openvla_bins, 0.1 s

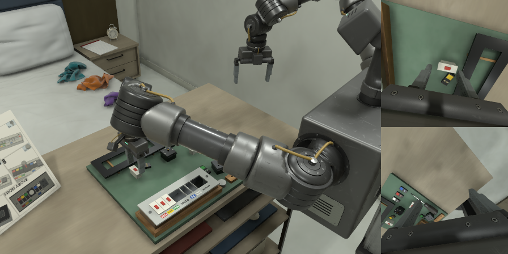R 229 -180 1270, 0 81 58, 99 -7 10, 110. L -185 128 1152, 1 81 58, -66 -44 61, 58. Base. Camera 848, 0 -81 -59

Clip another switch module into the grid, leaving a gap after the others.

128 128 128 128 128 128 255 128 128 128 128 128 128 134 128 128 128
